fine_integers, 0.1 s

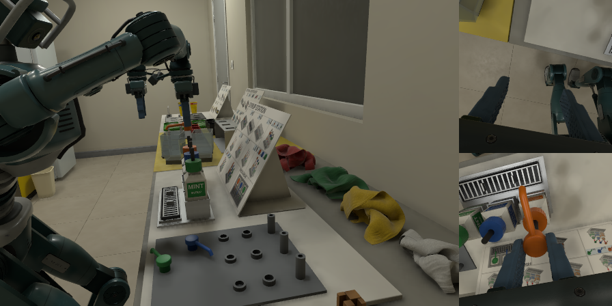R 449 24 247, 3 -1 -100, 17 99 -1, 27. L 344 286 252, 1 0 -100, -18 -98 0, 65. Base. Camera 241 -903 392, 33 91 -26, 93 -36 -5
44918,2355,24715,2634,30972,-167,2705,34375,28630,25219,31273,-2771,98,6511,0,0,0

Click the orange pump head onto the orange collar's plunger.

45009,2321,23215,2634,30948,-159,1681,34381,28638,25207,31271,-2771,88,6511,2,2,0
